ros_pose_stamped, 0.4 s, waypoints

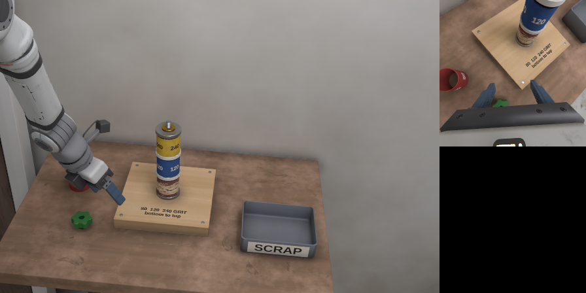R 521 -138 862, 25 -37 -90, -60 -79 16, 76. Camera -427 -406 1695, 81 2 -58, 6 -100 6
pose: {position: {x: 0.5214, y: -0.1382, z: 0.8617}, orientation: {x: 0.928, y: -0.294, z: 0.179, w: 0.142}}
gripper: {position: 0.0762}

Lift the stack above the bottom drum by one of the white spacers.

pose: {position: {x: 0.5563, y: -0.2019, z: 0.8856}, orientation: {x: 0.823, y: -0.360, z: 0.386, w: 0.211}}
